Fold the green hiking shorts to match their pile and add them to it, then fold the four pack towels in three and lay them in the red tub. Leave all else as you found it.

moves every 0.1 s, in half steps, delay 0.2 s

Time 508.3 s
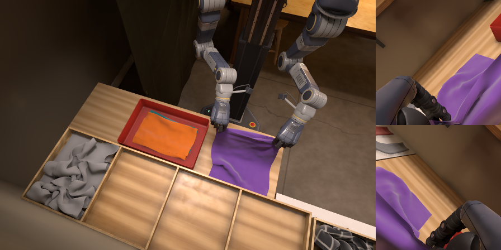C562 R536733367498599488486488402000t515537626i525550626m507552628r490543556l478542551e517710470 L593732349492599490561513578000t516465625i524452625m506452624r490457556l478458551e619707445

R513550536510498500500 L515550537507502493500
R513548536510498500500 L514550539507502493500
R513548536510500500500 L514550539509502491500
R512546538512500498500 L514548539509502491500
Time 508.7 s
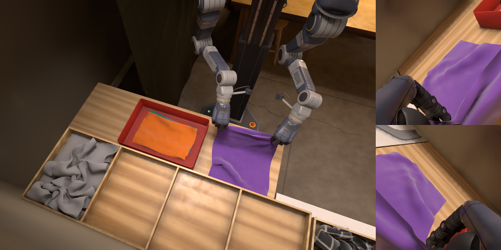C562 R539744375499600496488496401000t515537626i525550626m507552628r490543556l478542551e515709476 L597743357497600496562505578000t516465625i524452625m506452624r490457556l478458551e620704453

R514546541512498498500 L516546543507502493500e493486529
R516542543510498500500 L517542545507502493500e493484531
R515540547508500499500 L517540547507502493500
R515534547508500499500 L517534545505502495500
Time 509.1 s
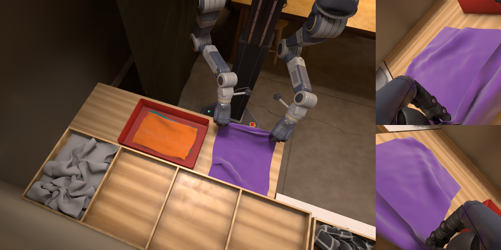C562 R542754384500600504489504401000t515537626i525550626m507552628r490543556l478542551e514708480 L600754366503600503563496577000t516465625i524452625m506452624r490457556l478458551e619701460

R514530543508498501500 L516530543505502497500
R511522534506498501500 L515524537505500497500
R508516526504500499500 L512516526503500496500
R504508515 L506508513
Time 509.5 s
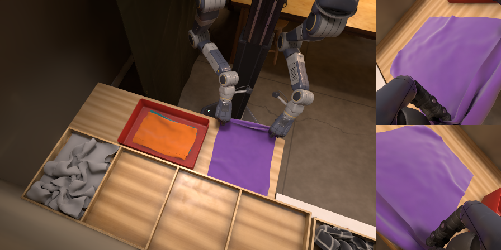C562 R546761394500600510489510401000t515537626i525550626m507552628r490543556l478542551e512706485 L603761376506600507564491576000t516465625i524452625m506452624r490457556l478458551e620697466

hold
hold
hold
hold
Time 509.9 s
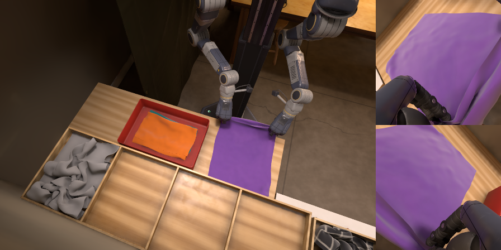C562 R546762395501599510489510401000t515537626i525550626m507552628r490543556l478542551e511706486 L604762378507600508564490576000t516465625i524452625m506452624r490457556l478458551e620696467

hold
hold
hold
hold
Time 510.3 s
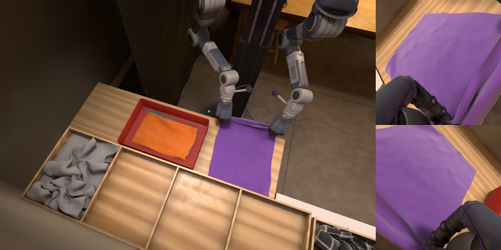C562 R546762395501599510489511401000t515537626i525550626m507552628r490543556l478542551e511706486 L604762378507599508564490576000t516465625i524452625m506452624r490457556l478458551e620696467

hold
hold
Rt506548472i492478489m496475483 Lt506456475i492521489m498517488
Rt504533484i496490495m498486490r500499502l501499502 Lt503469485i496510495m499507494r500501502l500501501
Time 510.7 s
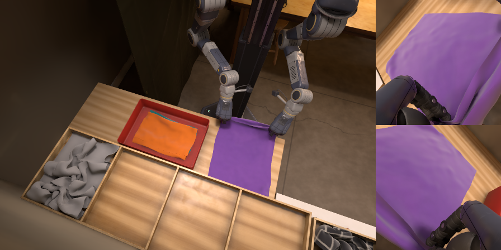C562 R546762395501599510489511401000t515537626i525550626m507552628r490543556l478542551e511706486 L604762378507599508564490576000t516465625i524452625m506452624r490457556l478458551e620696467

Rt501505496i500509500m499508497r500498507l501497504 Lt500495497i500491500m500488500r500501503l501502505
Rt500486498i500520500m500519499l500499505 Lt500513500i500478501m501480501r500501506l500501505
Rt499481499i500521499m500521499r500499504l500499504 Lt499518500i500477500m502477501r500501505l501501504
Rt499481501m500514500r500500502 Li499483499l500500502
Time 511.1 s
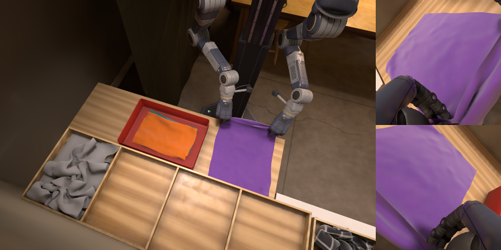C562 R546762395501599511489511401005t516538623i524558625m506559625r490541561l479540555e511706486 L604762378507599507564490576006t516463623i524442626m505441624r490459559l478460555e620696467

Rt500493501i500506500r500500502l500500502 Lt500507500i499494499m500494500r500500502l500500502
Rm501500500r500500502l500500502 Lt500501500i499500500r500500502l500500502
Rt500501500m500499500r500500502 Lm500501500r500500502
Li500501500r500500502l501500501
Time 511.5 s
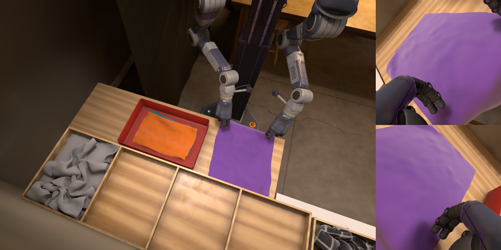C562 R546762395501599510489511401037t515521625i524573625m506573625r490541564l478540558e511706486 L604762377507600507564490576038t515479624i523427625m506427625r490459563l478460558e620696467

Rr500499501l501500501 Lr500500502l501500501
Rr500499501
Lr500501501
Rl500499501
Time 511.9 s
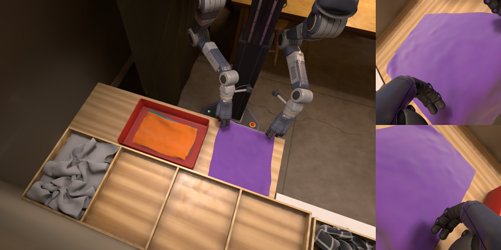C562 R546762395501599510489510401036t515521624i524573625m506572625r490540566l479540559e511706486 L604762377507600507564490576036t515479624i523428625m506427625r490459566l479461559e620696467

hold
R500500498 L500500500
R500502498 L500500498
hold
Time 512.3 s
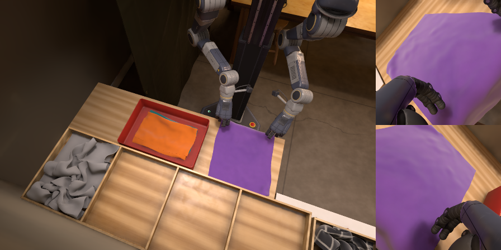C562 R546762395501599510489510401036t515521624i524573625m506572625r490540566l479539560e511706485 L604762377507600507564490576036t515479624i523428625m506427625r490460566l479461559e620696467

hold
L502500502
hold
hold
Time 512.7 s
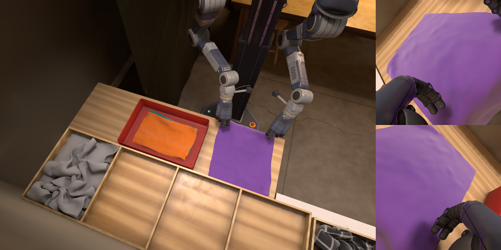C562 R546762395501599510489510401036t515521624i524573625m506572625r490540566l478539560e511706485 L604762377507600507564490576036t515479624i523428625m506427625r490460566l479461559e620696467

hold
hold
hold
hold
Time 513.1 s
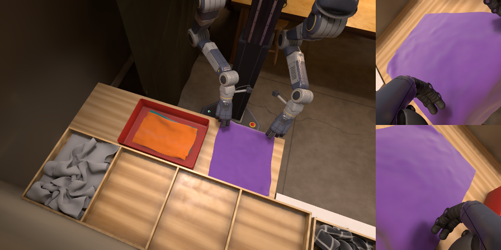C562 R546762395501599510489510401036t515521624i524573625m506572625r490540566l478539560e511706485 L604762377507600507564490576036t515479624i523428625m506427625r490460566l479461559e620696467

hold
hold
hold
hold
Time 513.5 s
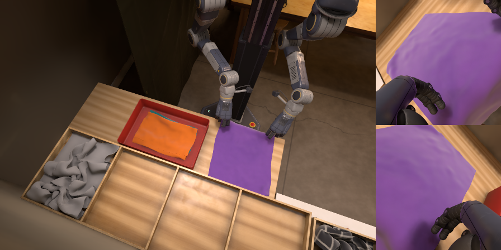C562 R546762395501599510489510401036t515521624i524573625m506572625r490540566l478539560e511706485 L604762377507600507564490576036t515479624i523428625m506427625r490460566l479461559e620696467

R498492488t500494500i500506500m500506500 L498492488500496500500t500507500i500493500m500494500
R492484472498502502500t500488500i500512500m500512500 L494484473498490502500t500512500i500488500m500489500
R486480457496504501500 L490478458495484503500
R484478447494506501500 L488478448495480503500m500494500
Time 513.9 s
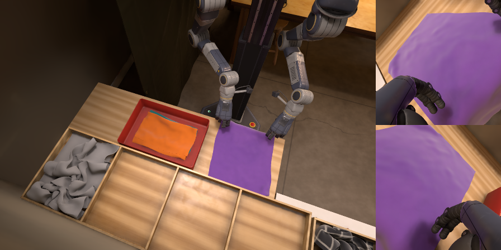C562 R545761392501600510489510401047t515516624i524579626m506578625r490540566l478539560e512707483 L604760374506600507561491578048t515485624i523421625m506421625r490460566l479461559e619698465

R481482436494508501500 L485484439495478503500
R478490430494508501500 L484492433495478503500
R477496428494506501500 L483498429493480503500
R479500428494506501500 L481500428493482503500
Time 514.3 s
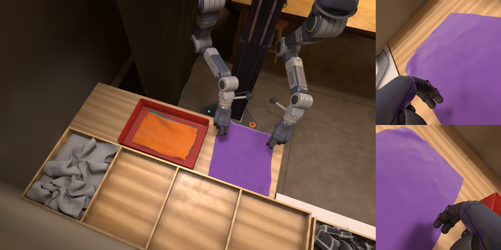C562 R541757378500600505483505402059t515510624i524585625m506584625r490540566l478539560e516709474 L600757361502600504548495588060t515491624i523416625m506416625r490460566l479461559e617703457

R479504428494506501500 L480504430494482501500
R478506430494506501500 L480506430494482501500
R480508434494506501500 L479510436496484501500
R483512441494506501500 L483510443496486501500
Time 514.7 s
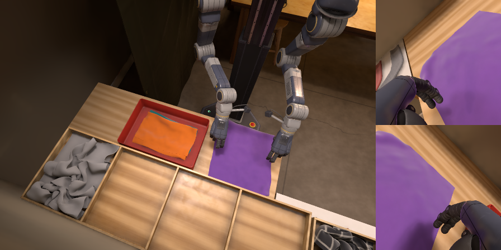C562 R536758361500600501479501402060t515510624i524585625m506584625r490540566l478539560e519711462 L596758344501600500535499594060t515491624i523416625m506416625r490460566l479461559e618708444

R487512453494504501500 L487510455496488501500
R491508468496502501500 L489508468496492501500
R494502485 L494504487
R498500498 L498500498
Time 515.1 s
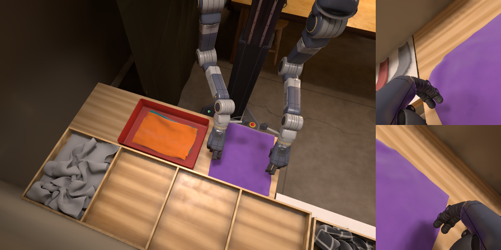C562 R533761350499600498476498403060t515510624i524585625m506584625r490540566l478539560e521711453 L593761333500600498527502596060t515491624i523416625m506416625r490460566l479461559e619710434

hold
hold
hold
hold
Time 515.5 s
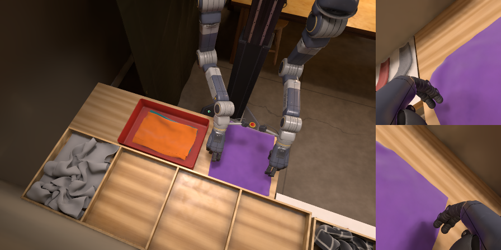C562 R533761349499600498476498403060t515510624i524585625m506584625r490540566l478539560e521711453 L592761332500600498526502596060t515491624i523416625m506416625r490460566l479461559e619710434

R501510504 L502510500500498500500
R503520507 L504520501500496500500
R505530505 L504530499500496500500
R504534503 L502534498498496500500
R502532502 L502532498498496500500
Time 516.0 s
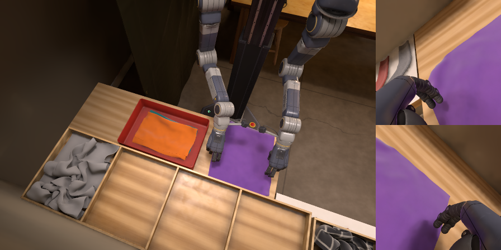C562 R533764350499600498476498403060t515510624i524585625m506584625r490540566l478539560e521711453 L593764332500600498525502597060t515491624i523416625m506416625r490460566l479461559e619710433

R499524504 L500524502
R499512504 L500512502
hold
hold
